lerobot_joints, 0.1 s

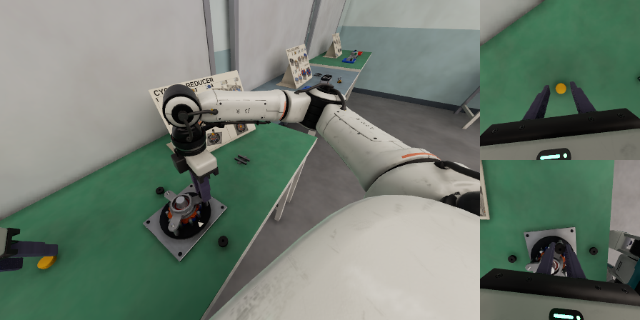R joints 87 36 -81 108 -90 97 159, 424 -128 83, 0 1 -100, -100 -6 0, 25. L joints 82 59 -85 108 -108 74 42, 524 267 43, 34 -5 -94, -16 -99 0, 53. Torso joints 338. Base. Camera 138 -49 464, 60 -44 -67, -59 -81 0
{"right_j1.pos": 87.1, "right_j2.pos": 35.7, "right_j3.pos": -81.1, "right_j4.pos": 108.0, "right_j5.pos": -90.0, "right_j6.pos": 97.3, "right_j7.pos": 158.9, "right_grip.pos": 20, "left_j1.pos": 82.3, "left_j2.pos": 58.7, "left_j3.pos": -85.3, "left_j4.pos": 108.4, "left_j5.pos": -107.9, "left_j6.pos": 74.4, "left_j7.pos": 42.1, "left_grip.pos": 41, "t1.pos": 338.1, "forward.pos": 0.0, "left.pos": 0.0, "turn_left.pos": 0.0}

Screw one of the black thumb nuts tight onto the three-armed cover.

{"right_j1.pos": 87.2, "right_j2.pos": 35.4, "right_j3.pos": -81.0, "right_j4.pos": 107.7, "right_j5.pos": -89.8, "right_j6.pos": 97.7, "right_j7.pos": 164.4, "right_grip.pos": 31, "left_j1.pos": 82.3, "left_j2.pos": 58.7, "left_j3.pos": -85.3, "left_j4.pos": 108.4, "left_j5.pos": -107.9, "left_j6.pos": 74.4, "left_j7.pos": 42.1, "left_grip.pos": 41, "t1.pos": 338.3, "forward.pos": -0.2, "left.pos": 0.0, "turn_left.pos": 0.0}
